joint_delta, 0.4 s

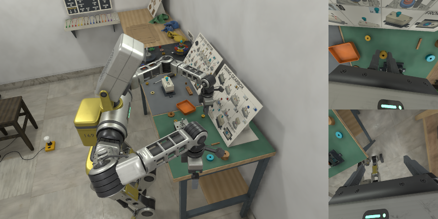R joints -19 128 34 105 -54 89 -147, 380 -309 292, 0 0 -100, 0 -100 0, 110. L joints 91 40 -90 86 -89 91 51, 505 205 119, 0 0 -100, 9 -100 0, 21. Torso joints 388. Base. Camera 309 -805 1055, -3 74 -67, 100 0 -5

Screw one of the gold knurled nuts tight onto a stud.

L520522514615520523702479
